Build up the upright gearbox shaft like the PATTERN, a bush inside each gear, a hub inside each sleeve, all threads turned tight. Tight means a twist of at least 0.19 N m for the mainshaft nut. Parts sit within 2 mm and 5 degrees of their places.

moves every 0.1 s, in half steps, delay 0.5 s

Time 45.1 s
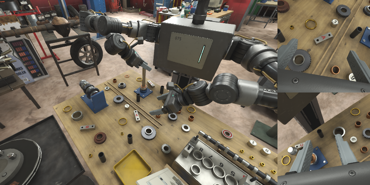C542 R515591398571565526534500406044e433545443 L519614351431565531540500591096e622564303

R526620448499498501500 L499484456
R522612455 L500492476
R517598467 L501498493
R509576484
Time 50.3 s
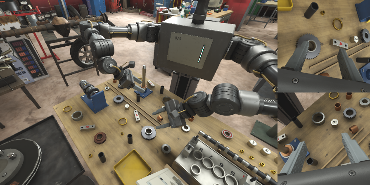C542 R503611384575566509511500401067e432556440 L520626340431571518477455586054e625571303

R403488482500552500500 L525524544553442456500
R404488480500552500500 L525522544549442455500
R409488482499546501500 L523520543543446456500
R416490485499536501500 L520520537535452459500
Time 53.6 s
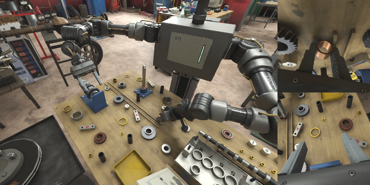C542 R444604373551565444426500433067e427560474 L531652362459582540414479454028e613587307

L473438556471572547500
L470442565471572549500
L471442568470572551500
L472444569470570551500
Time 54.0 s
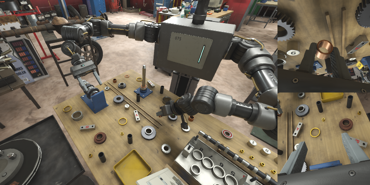C542 R444604373551565444426500433067e427560474 L530642364458581542410467472028e613582306

L472442569468568552500
L474442571469566555500
L475442572467566557500
L476442570467564557500
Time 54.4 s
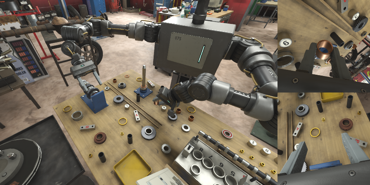C542 R444604373551565444426500433067e427560474 L524629376455575548427438527028e607574306

L478442572469562558500e454472521
L478444572467560560500e453468525
Re500494503 L479442573466560561500
L482444573467558562500
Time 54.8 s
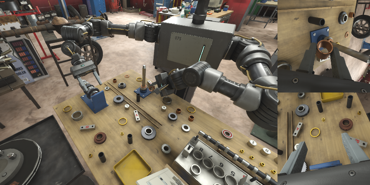C542 R444604373551565444426500433067e427560474 L518617391452569555478430568028e597569309

L482444570467556562500
L483450569473544551500
L484460562479532538500
L489490542491518522500
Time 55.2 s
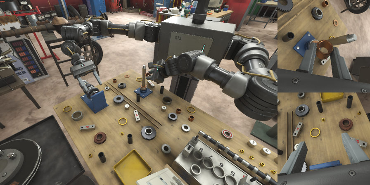C542 R444604373551565444426500433067e427559474 L513605406450562561538453580028e587563313

L494518519498506509500
L500522503
hold
hold
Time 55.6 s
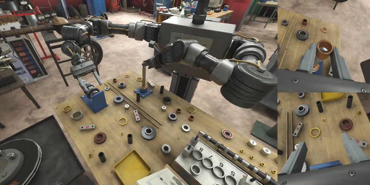C542 R444604373551565444426500433067e427559474 L510595419450556566574490566028e577557320

hold
hold
L500512497
L500524497
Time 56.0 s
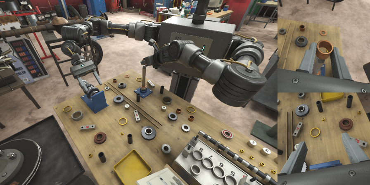C542 R444604373551565444426500433067e427559474 L508595425450554567580500560028e573559323

L501528499
L503526500
L501526501
L500532500
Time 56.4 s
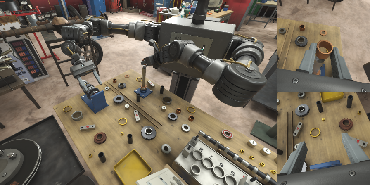C542 R444604373551565444426500433067e427559474 L508596425450555567580500560028e573559323

L500554500
L500578500
L500596500
L500602500e514588505
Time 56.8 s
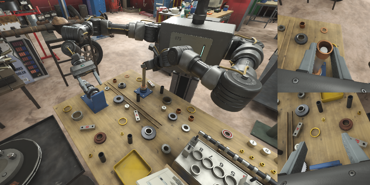C542 R444604373551565444426500433067e427559474 L509601424450555567580500560028e573564323

L500602500e517584508
L500594500e519576509
L501570499
L501540499
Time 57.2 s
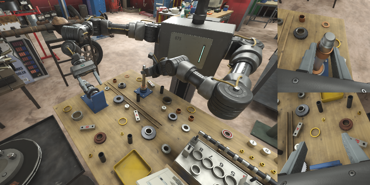C542 R444604373551565444426500433067e427559474 L509615424450555567580500560028e573575323

L501516501
L500504500
hold
hold
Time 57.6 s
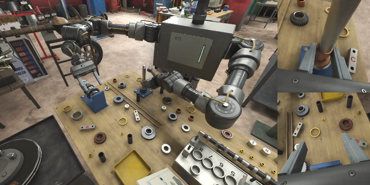C542 R444604373551565444426500433067e427559474 L509635424450554567580500560028e577593324

L500502500500500500513
hold
hold
hold
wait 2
